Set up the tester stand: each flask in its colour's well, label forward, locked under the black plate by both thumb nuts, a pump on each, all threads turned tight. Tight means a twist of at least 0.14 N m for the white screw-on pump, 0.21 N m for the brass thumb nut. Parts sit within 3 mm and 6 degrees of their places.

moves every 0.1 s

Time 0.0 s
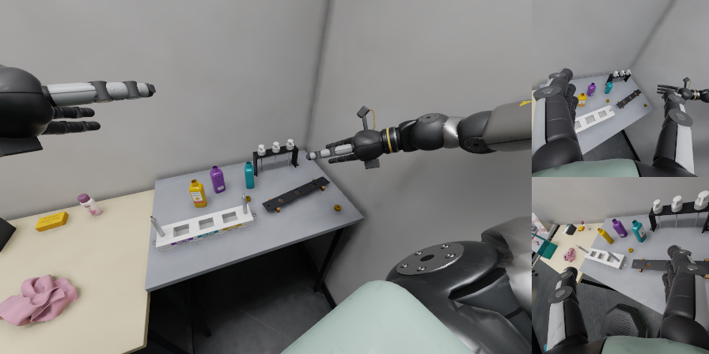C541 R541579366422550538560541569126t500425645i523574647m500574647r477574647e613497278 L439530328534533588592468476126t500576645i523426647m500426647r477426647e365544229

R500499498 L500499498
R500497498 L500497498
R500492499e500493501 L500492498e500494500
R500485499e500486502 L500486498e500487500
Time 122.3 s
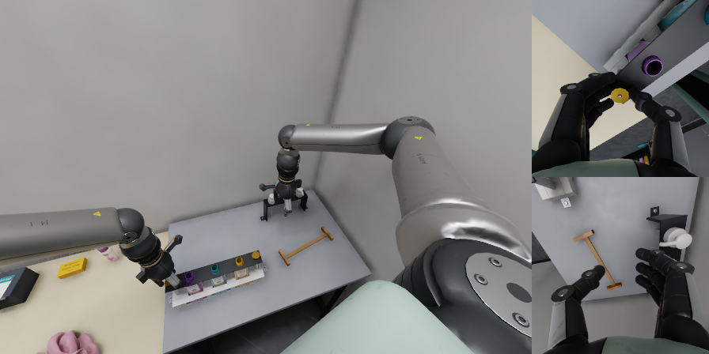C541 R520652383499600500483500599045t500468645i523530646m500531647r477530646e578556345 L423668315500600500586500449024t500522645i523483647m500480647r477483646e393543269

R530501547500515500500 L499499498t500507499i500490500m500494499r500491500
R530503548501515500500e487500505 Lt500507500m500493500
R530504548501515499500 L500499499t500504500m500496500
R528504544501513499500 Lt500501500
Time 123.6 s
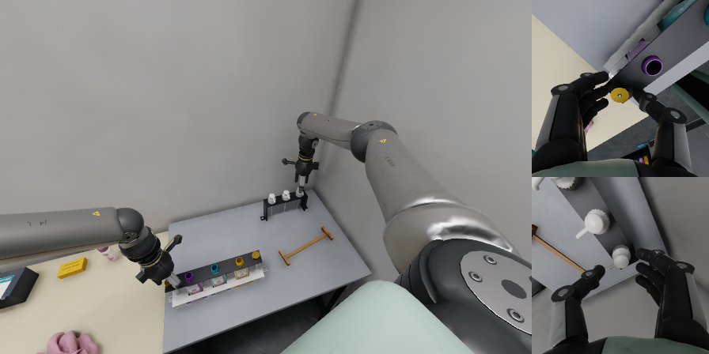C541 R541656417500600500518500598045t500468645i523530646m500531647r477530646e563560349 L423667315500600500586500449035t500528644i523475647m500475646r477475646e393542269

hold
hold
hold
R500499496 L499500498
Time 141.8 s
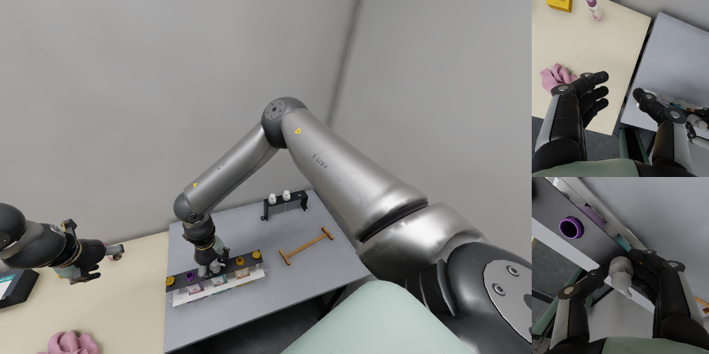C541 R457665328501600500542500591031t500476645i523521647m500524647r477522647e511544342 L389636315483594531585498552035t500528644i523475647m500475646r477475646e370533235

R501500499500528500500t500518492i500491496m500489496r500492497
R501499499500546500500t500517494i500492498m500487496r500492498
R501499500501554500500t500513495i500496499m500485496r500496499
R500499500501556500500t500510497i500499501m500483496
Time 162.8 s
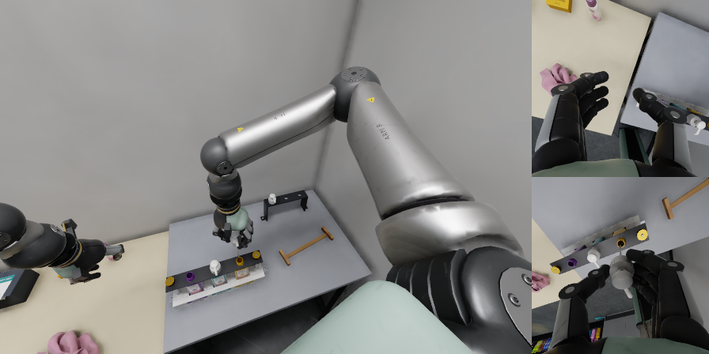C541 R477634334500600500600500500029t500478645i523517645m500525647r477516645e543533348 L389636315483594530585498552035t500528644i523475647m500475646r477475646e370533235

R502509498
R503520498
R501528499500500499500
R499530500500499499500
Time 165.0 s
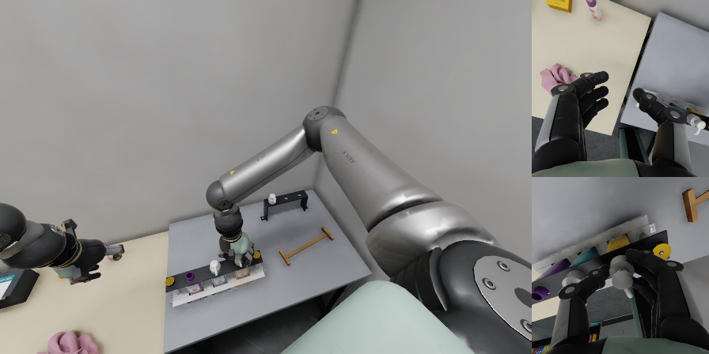C541 R477665334504600500600496502029t500478645i523516645m500525647r477515645e533552350 L389636315483594530585498552035t500528644i523475647m500475646r477475646e370533235

R501504499
Rt500506498i500501500m500491497r500501500
hold
Rm500489497
Rt500507498i500499500m500488497r500499500
Rt500508498m500487497r500498500
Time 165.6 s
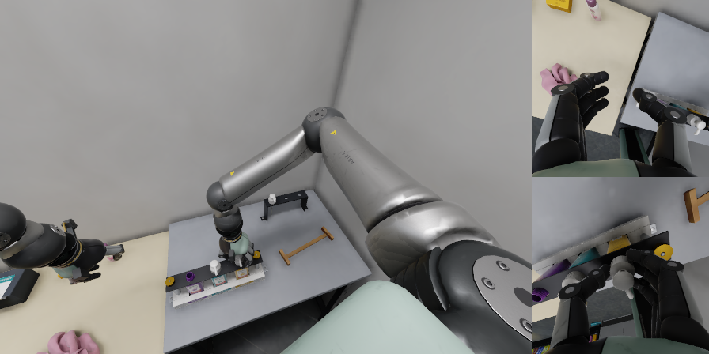C541 R477666334503600500600497502029t500479644i523517645m500525647r477516645e533552350 L389636315483594530585498552035t500528644i523475647m500475646r477475646e370533235

R502501499500504500500t500509498i500498500m500486497
R501501499500522500500
R501501500501542501500t500508498m500487497
R502501500502552501500t500506498i500501500m500488497
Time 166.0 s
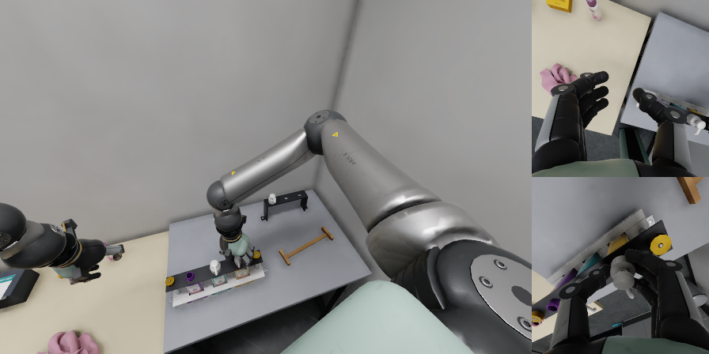C541 R477666334503600499596497471029t500479645i523515645m500526647r477514645e535555350 L389636315483594530585498552035t500528644i523475647m500475646r477475646e370533235

R502501500501555501500t500504499m500489498r500501500e508512501
R501501500501555501500t500503499i500502500m500490498r500502500
R501501501501555501500
R502501501501554501500
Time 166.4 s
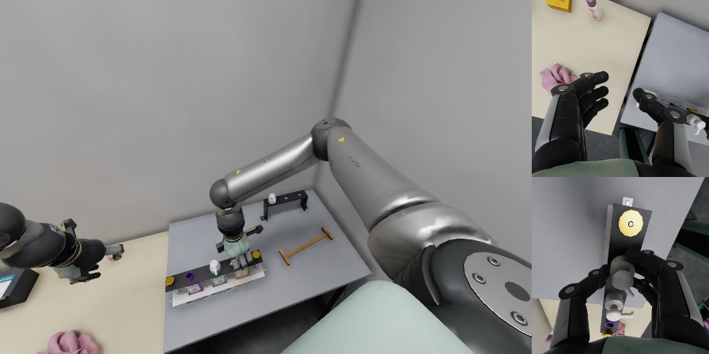C541 R477665334501600500544500410030t500478645i523517645m500526647r477516645e539559351 L389636315483594530585498552035t500528644i523475647m500475646r477475646e370533235

R502501500500553500500t500505498m500488497
R502501500500555500500t500507498i500499500m500487497r500499500e503511499
R502501500501554500500t500508498
R502500500501554500500t500509498i500498500m500487497r500498500
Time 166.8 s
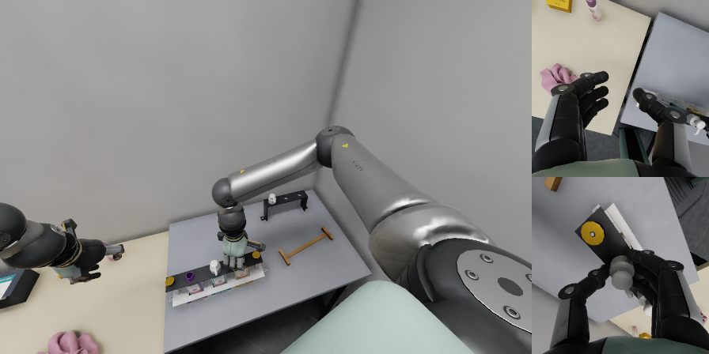C541 R477666335500600500467500406029t500478645i523517645m500525647r477515645e542564350 L389636315483594531585498552035t500528644i523475647m500475646r477475646e370533235

R502500500500555500500t500510497e503510499
R502501500500554500500t500509497e499499500
R502500499500554500500t500508498i500501500m500489498r500501500
R502500499500554500500t500506498m500490498e500500500
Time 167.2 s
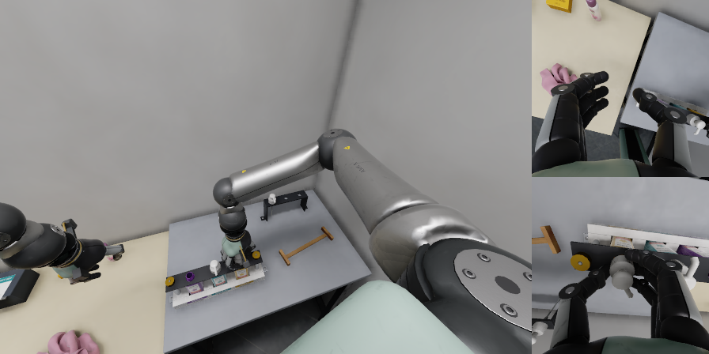C541 R478666335500600500409500460029t500478645i523515645m500525647r477514645e543566350 L389636315483594531585498552035t500528644i523475647m500475646r477475646e370533235

R502500499500554500500t500505499e496497500
R502500498500554499500i500501500m500490498r500501500
R502500498500554499500t500503499m500493498e499506499
R501500498500553500500t500502499m500498499e497498500
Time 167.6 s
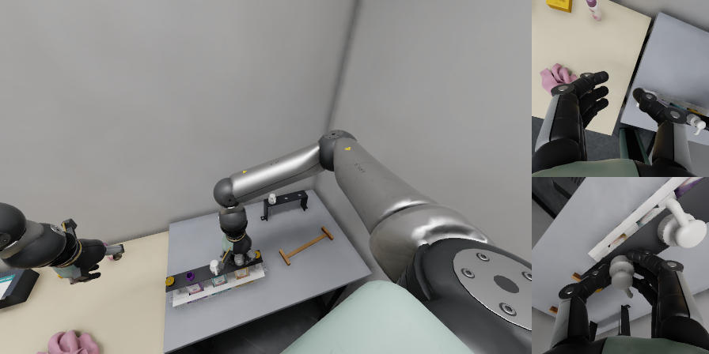C541 R478666334500600500408500538030t500478645i523517645m500525647r477516645e544566350 L389636315483594530585498552035t500528644i523475647m500475646r477475646e370533235

R501500498501550500500t500500499m500501500
R501500499500531500500e499500500
R502500499500510500500t500499500i500501500m500501500r500501500
Ri500502500m500501500r500502500
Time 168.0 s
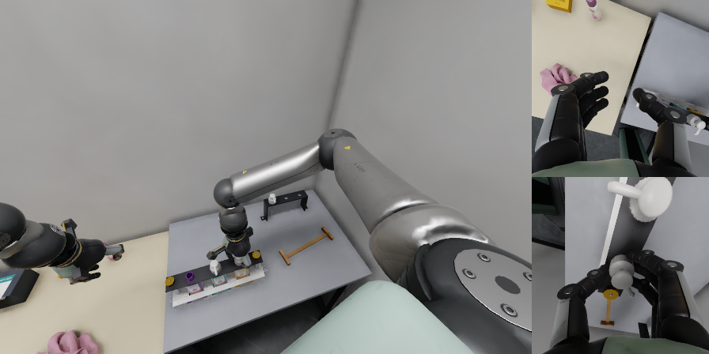C541 R478666334500600500435500576032t500477645i523517645m500527647r477516645e543565350 L389636315483594530585498552035t500528644i523475647m500475646r477475646e370533235

R501499499500500500500t500497500i500504500m500503500r500504500
Rt500492500i500509501m500506500r500510501
R500498499t500492500i500510501r500511501
R500487499i500509501m500503500r500510501
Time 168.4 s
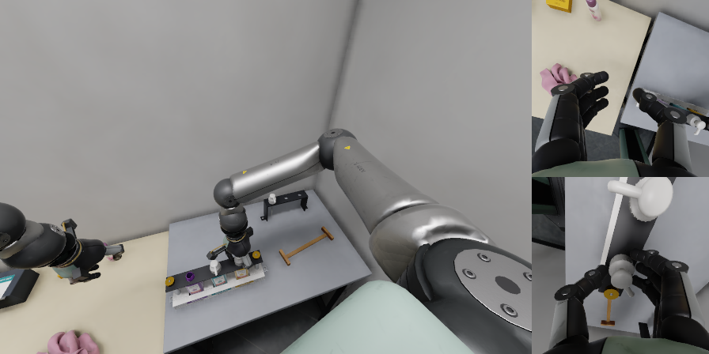C541 R478666334500600500436500577043t500471645i523524646m500532647r477524646e543565350 L389636315483594530585498552035t500528644i523475647m500475646r477475646e370533234

R501472499500498500500t500497500m500500499e500480502
R501471500500484500500m500498499e496471502
R501480499500466500500m500498500e496474501
R500489499500452500500e496484501
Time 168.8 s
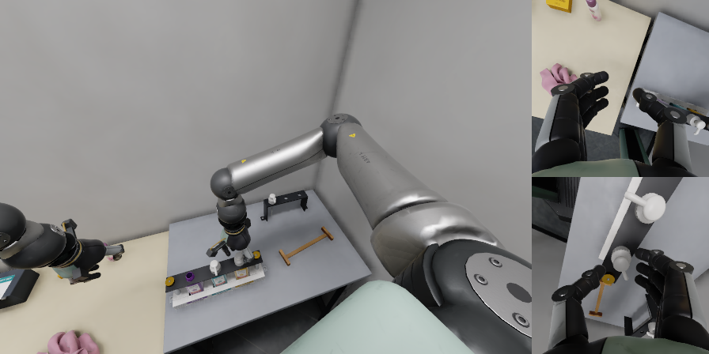C541 R478656334500600500419500558045t500469645i523529646m500531646r477529647e543555351 L389636315483594531585498552035t500528644i523475647m500475646r477475646e370533235

R500496499500445500500e495488500
R501499499500444500500
R500500500500444500500
R501500499500443500500
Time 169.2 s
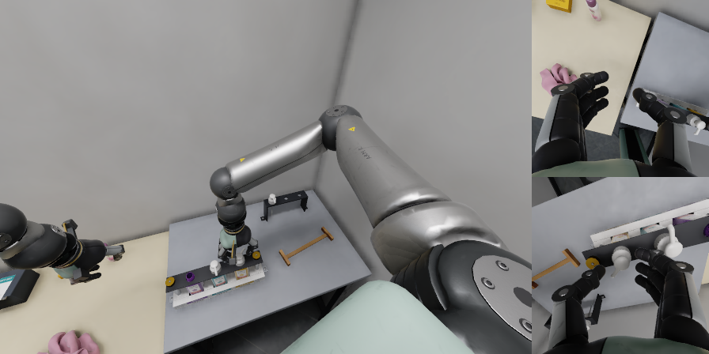C541 R478655334500600500402500478044t500469645i523529646m500530647r477530647e542551351 L389636315483594530585498552035t500528644i523475647m500475646r477475646e370533235

R501499499500444500500
R500499499500443500500
R500499499499443500500
R500499499499443500500
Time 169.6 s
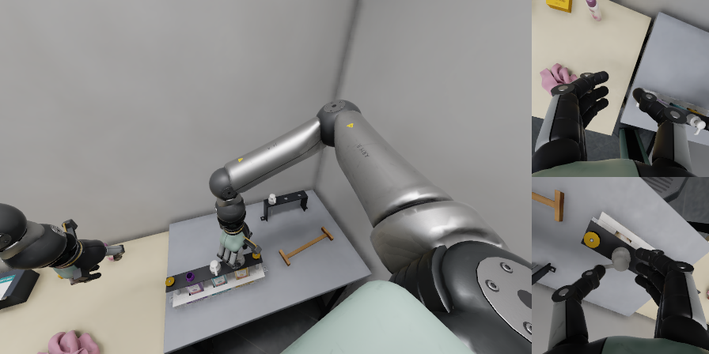C541 R478655334500600500452500412044t500469645i523529646m500530647r477530647e540548350 L389636315483594530585498552035t500528644i523475647m500475646r477475646e370533235

R500499500500443501500e494489498
R501500499500444501500
R501499499500442500500
R500499499500443500500e492488498
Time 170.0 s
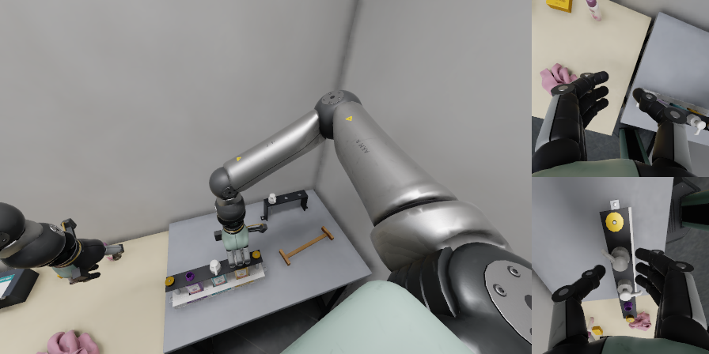C541 R478654334500600500535500406044t500469645i523529646m500530647r477530647e538543350 L389636315483594530585498553035t500528644i523475647m500475646r477475646e370533234

R500499499500443500500
R501499499500444500500
R501500499500446501500
R501508500500456501500
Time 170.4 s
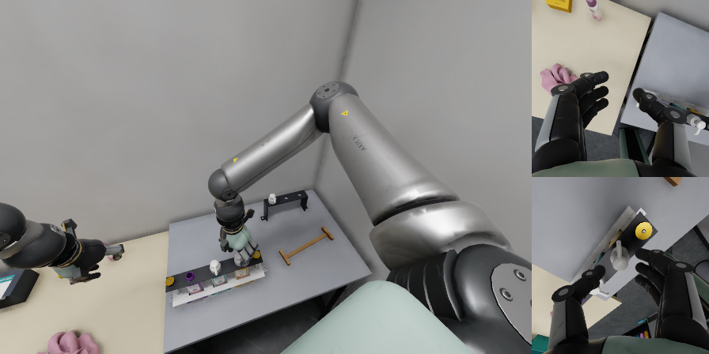C541 R478655334500600500593500464044t500469645i523529646m500530647r477530647e535539349 L389636315483594530585498552035t500528644i523475647m500475646r477475646e370533235

R501518500500468500500t500501500i500499500m500498500r500499500e493513501
R501524499500481500500t500504500i500496500m500495500r500496500e497526503
R500523499t500508500i500492500m500494500r500492500e500530503
R501515499t500505500i500496500m500495500r500495500e501520502
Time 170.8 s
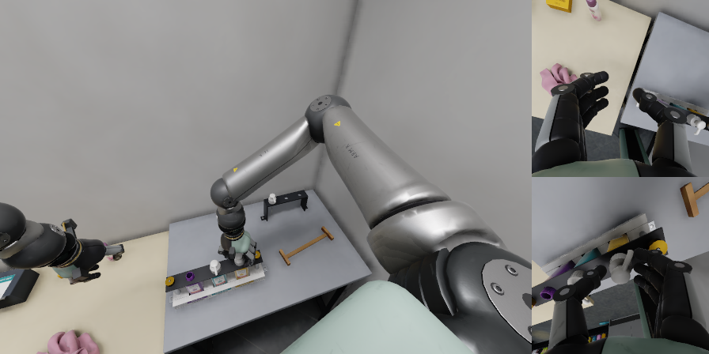C541 R478664334500600500600500495037t500471645i523526646m500527647r477526647e534547350 L389636315483594530585498552035t500528644i523475647m500475646r477475646e370533235

R502505499t500505500i500496500m500494500r500495500e502510501
Rt500505500i500496500m500494500r500496500e500503500
Rt500503499i500499500m500498499r500499500
R500500499500502500500t500516494i500493498m500492497r500493498
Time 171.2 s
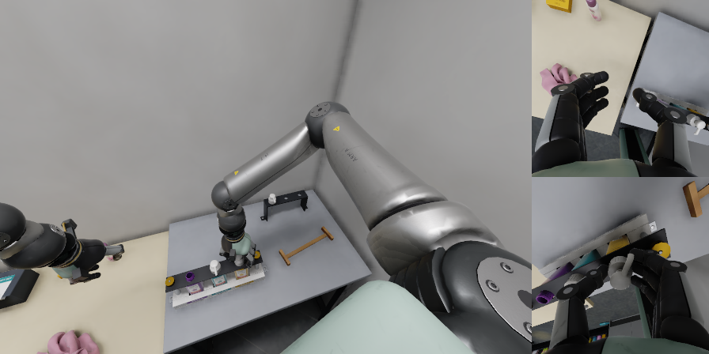C541 R478665334500600500600500494031t500475645i523522646m500524647r477521647e534549350 L389636315483594530585498552035t500528644i523475647m500475646r477475646e370533234

R500500500500518500500t500526489i500488496m500486495r500488496
R500499500500538500500t500525489m500484495
R501499500500549500500t500520491i500492497m500479494r500492497
R501499500500552500500t500516494i500497500m500480495r500495499
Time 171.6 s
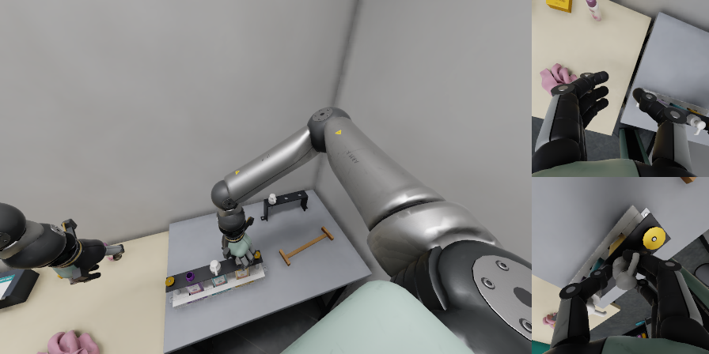C541 R478666334500600500586499448028t500482643i523512643m500528647r477513644e537553350 L389636315483594530585498552035t500528644i523475647m500475646r477475646e370533234

R501499499500552500500t500513496i500500501m500482496r500497500e504510501
R501499499501552500500t500511496i500502501m500483496r500499500
R501499498501553500500t500509497i500503501m500484496r500501500
R501500499500553500500t500506498i500505501m500486497r500502500
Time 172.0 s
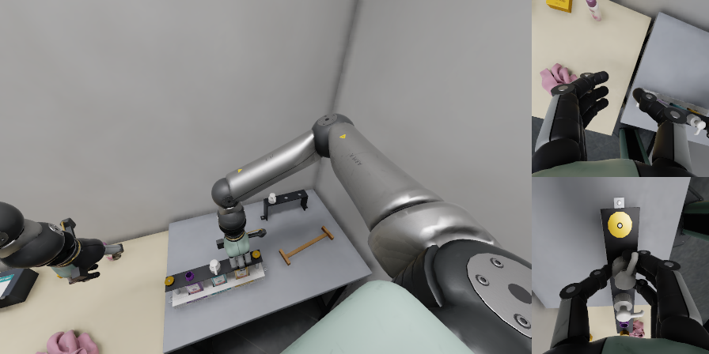C541 R478665334500600500534500406029t500481644i523512644m500528647r477512644e539557350 L389635315483594530585498553035t500528644i523475647m500475646r477475646e370533234

R502500499500553500500t500505499i500505502m500487498r500502501e505509500
R501499499501553500500t500504499m500488498r500503501
R501500498501553500500t500503499
R500500499500552500500t500503499m500490498r500502501
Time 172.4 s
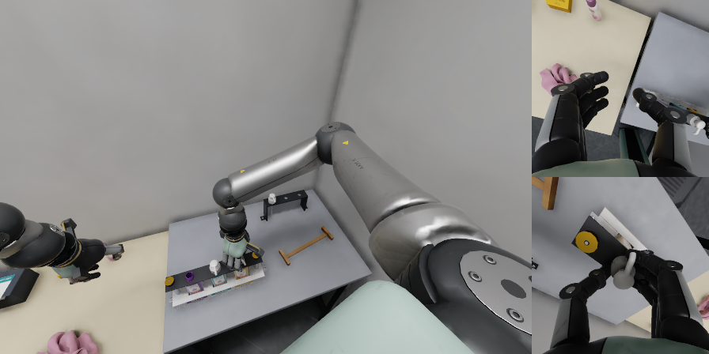C541 R478665334500600500448500414030t500479645i523516646m500526648r477515645e542562350 L389635315483594530585498552035t500528644i523475647m500475646r477475646e369533234

R501500499500553500500t500503499i500501500r500502501
R501500499500552499500m500490497e500508499
R501500498500553499500i500501500e497503499
R501500498500552500500e497497500
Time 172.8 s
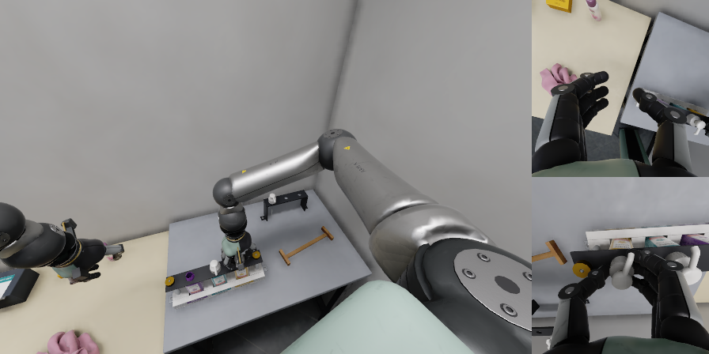C541 R478666334500600500403500477030t500477645i523517646m500525647r477517646e543566350 L389636315483594530585498552035t500528644i523475647m500475646r477475646e370533235

R501500498501553500500t500506498
R501500498501553500500m500492498r500499500e500503500
R501500499500552500500t500503499m500497499r500499500
R501499499500550500500t500499500m500500501r500501500e499505499
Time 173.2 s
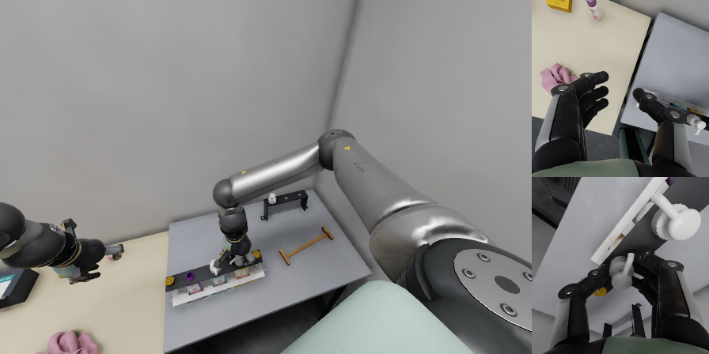C541 R478665334500600501411499545030t500477645i523518646m500525647r477517646e543566350 L389636315483594530585498552035t500528644i523475647m500475646r477475646e370533235

R501499499500534500500i500501500m500501500
R500500499500513500500t500499500r500502500
Rt500498500i500502500m500501499r500502500
R500499499500500500500t500497500i500503500m500502500r500503500
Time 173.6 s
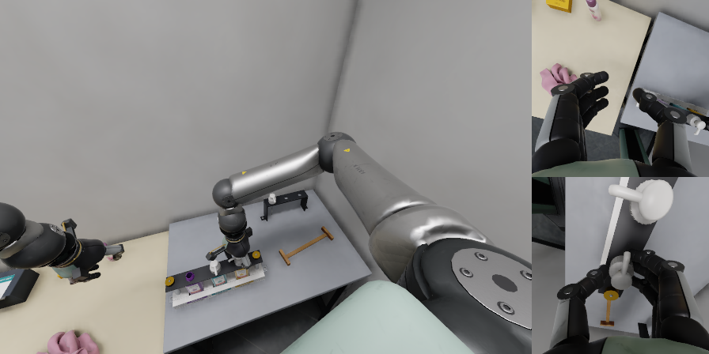C541 R478666334500600500435500576033t500476645i523518646m500526647r477518646e543567350 L389636315483594530585498553035t500528644i523475647m500475646r477475646e370533234

R501499499t500493500i500508500m500505500r500508500
Rt500493500i500510501m500506500r500511501
R501491499t500495500m500503500e498491501
R501476499e498475503
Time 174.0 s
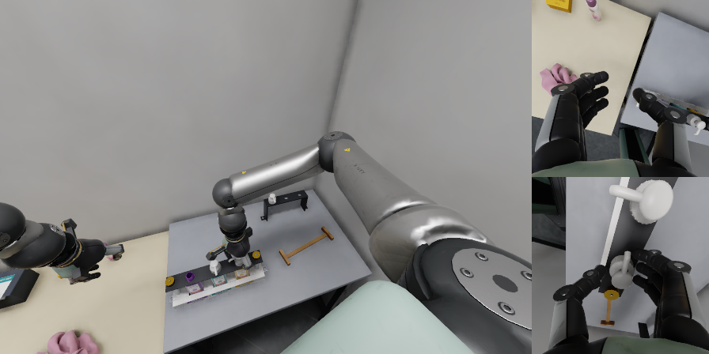C541 R478665333500600500435500576044t500469645i523527646m500531647r477527647e543566350 L389636315483594530585498552035t500528644i523475647m500475646r477475646e370533234

R500471500500489500500m500499499
R501478499500470500500
R501487499500455500500i500501500
R501495499500448500500
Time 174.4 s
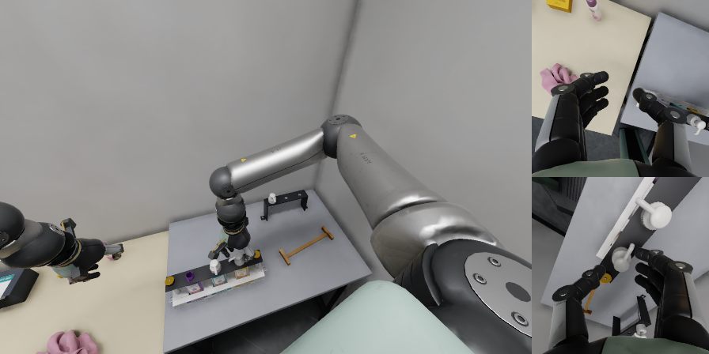C541 R478655334500600500411500545044t500469645i523529647m500530646r477529647e543557351 L389635315483594531585498552035t500528644i523475647m500475646r477475646e370533234

R500498500500446500500
R500499500500445500500
R501500499500445500500
R501500499500444500500e494491499
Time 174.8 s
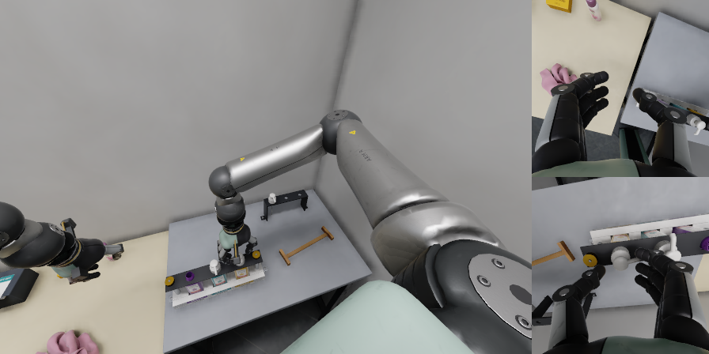C541 R478654334500600500403500474044t500469645i523530647m500530646r477529647e542554351 L389635315483594530585498553035t500528644i523475647m500475646r477475646e370533234

R501499499500444500500
R500499499500443500500
R501500499499444500500e494490499
R501499500499444500500
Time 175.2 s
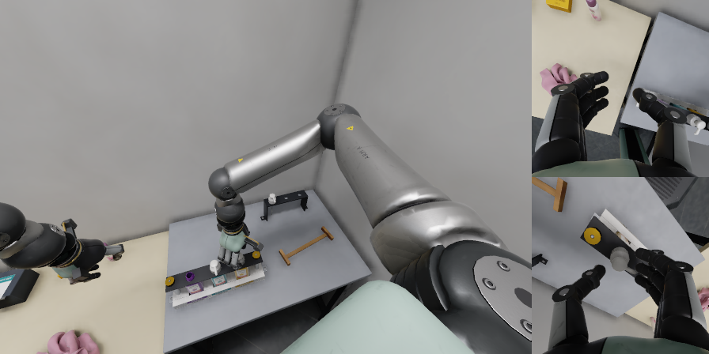C541 R478655334500600500465500406044t500469645i523530647m500530646r477529647e540550351 L389636315483594530585498552035t500528644i523475647m500475646r477475646e370533235

R500499500500444501500
R500499499500443501500
R501499499500444500500e492488498
R501499499500444500500
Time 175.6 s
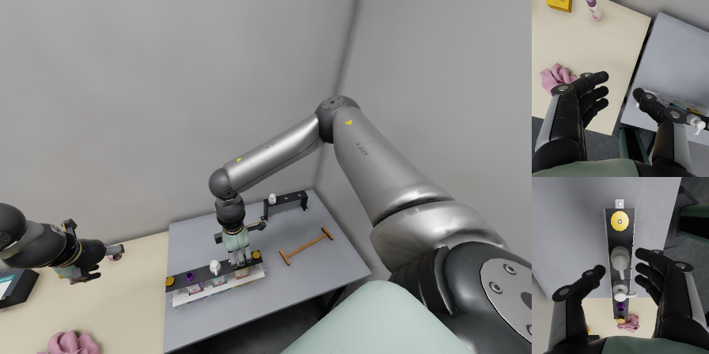C541 R478655334500600500547500412044t500469645i523530647m500530646r477529647e538545350 L389636315483594530585498552035t500528644i523475647m500475646r477475646e370533234

R501499499500444500500
R501499499500443500500e493490498
R501499499500443501500
R501499499499444501500e491488496
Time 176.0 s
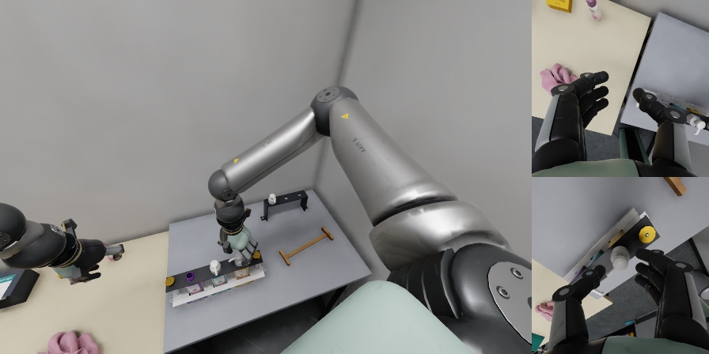C541 R478655334500600500597500478044t500469645i523530647m500530646r477529647e536541349 L389636315483594531585498552035t500528644i523475647m500475646r477475646e370533235

R501500499500444500500e492491497
R500499500500443500500
R501499499500445500500e501503501
R501499499500445501500
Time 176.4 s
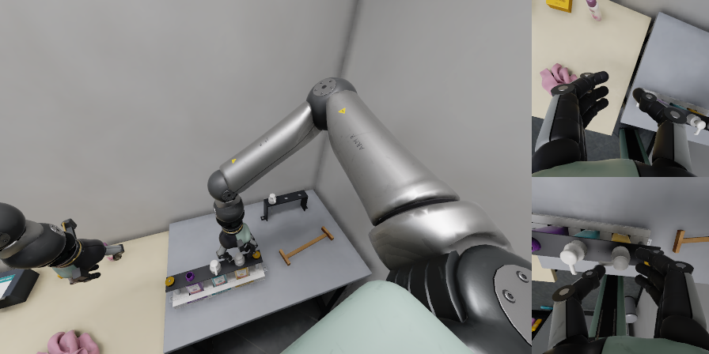C541 R478655334501600500581499558044t500469645i523530647m500530646r477529647e534538348 L389636315483594530585498552035t500528644i523475647m500475646r477475646e370533235

R502500499499445500500e501504501
R501499500500446500500
R501506499500455500500
R500515499500467500500
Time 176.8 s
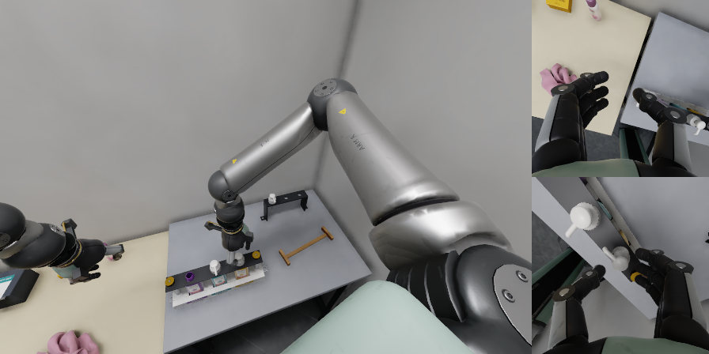C541 R478656334500600500518500598044t500469645i523530647m500530646r477529647e533538348 L389636315483594530585498552035t500528644i523475647m500475646r477475646e370533234

R500522499500479500500t500504500i500496500m500497500r500496500
R501523499500491501500t500507500i500493500m500494500r500492500
R501518499t500510500i500490500m500490500r500489500
Ri500495500m500489501r500494500
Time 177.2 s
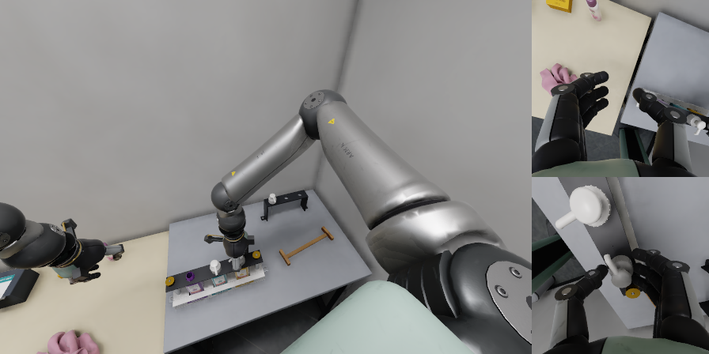C541 R478665334500600500498500600034t500474645i523524647m500525646r477523647e531543348 L389636315483594530585498552035t500528644i523475647m500475646r477475646e370533234

R502501499i500495500m500496500r500494500
Rt500506498i500497499r500497499
Rt500519492i500491497m500490496r500491496
Rt500529486i500486495m500483494r500486494
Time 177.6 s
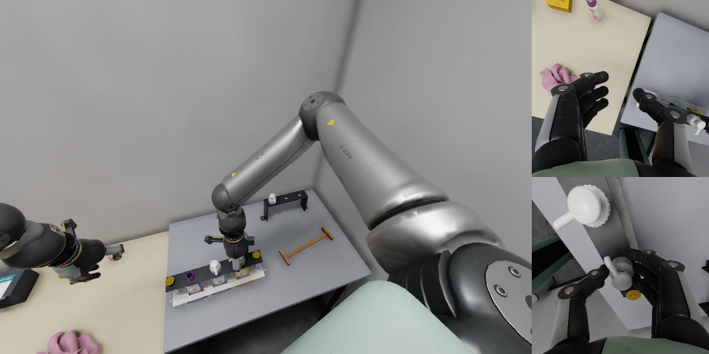C541 R478666334500600500499500600030t500478645i523518646m500525647r477517646e530544349 L389636315483594531585498552035t500528644i523475647m500475646r477475646e370533235

R501500499m500481493
R501499499500512500500i500492497m500478493
R500499500500533500500t500524489r500490497e508516503
R499499500500548500500t500521491i500500501r500491497e512525504
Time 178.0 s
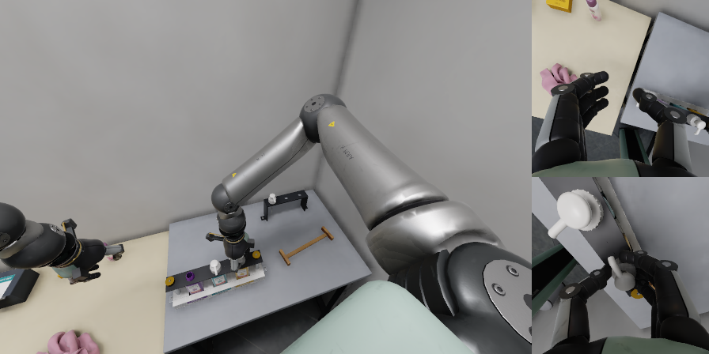C541 R478666333500600500521499598028t500481643i523507642m500527647r477514645e532546349 L389636315483594531585498552035t500528644i523475647m500475646r477475646e370533235

R500499500500553500500t500516494i500504502m500480494r500494498
R501499500500552500500t500517493i500503501m500479494r500493498
R500499499500552500500t500519492i500501500m500478493r500492497
R500500499500552500500t500520491i500498499
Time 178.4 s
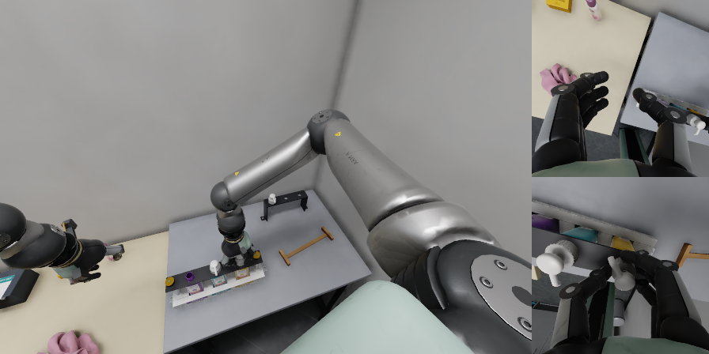C541 R477666333500600500584500554028t500481644i523509643m500527647r477514645e536554350 L389636315483594530585498552035t500528644i523475647m500475646r477475646e370533234

R500500500500553500500t500520492
R501499500500552500500
R501499500500553500500e504510500
R501500500500553500500t500519492i500500501e502505500
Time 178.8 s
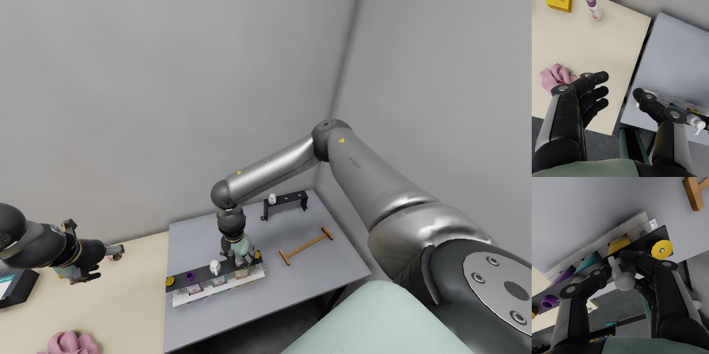C541 R477666334500600500599500487028t500481644i523508643m500527647r477514645e539560350 L389636315483594530585498552035t500528644i523475647m500475646r477475646e370533234

R501500499500553500500
R501499499501552500500t500518493r500492498e503506500
R502499499501552500500t500517493m500479494r500493498
R502500499500553500500
